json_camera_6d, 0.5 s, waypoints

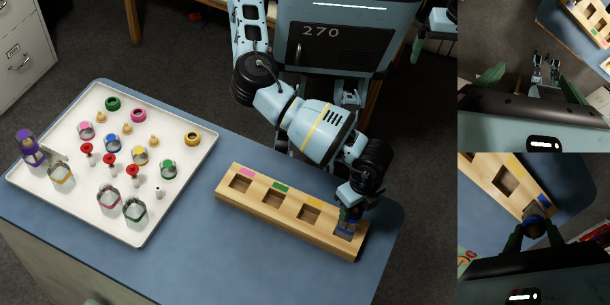R 297 141 1265, -1 60 80, 86 -40 31, 45. L 474 -207 1175, -1 59 81, -99 -10 7, 110. Base. Camera 2019, 0 -59 -81
{"right": {"position": [0.297, 0.141, 1.265], "rotation": [-0.511, -0.695, 0.506, 0.859, -0.404, 0.314], "gripper": 0.045}, "left": {"position": [0.474, -0.207, 1.175], "rotation": [-0.122, 0.799, -0.589, -0.993, -0.103, 0.066], "gripper": 0.110}, "base": [0.000, 0.000, 0.000]}

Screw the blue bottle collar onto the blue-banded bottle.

{"right": {"position": [0.297, 0.141, 1.267], "rotation": [0.485, -0.700, 0.523, 0.874, 0.394, -0.284], "gripper": 0.037}, "left": {"position": [0.474, -0.207, 1.175], "rotation": [-0.122, 0.798, -0.590, -0.992, -0.103, 0.066], "gripper": 0.110}, "base": [0.000, 0.000, 0.000]}
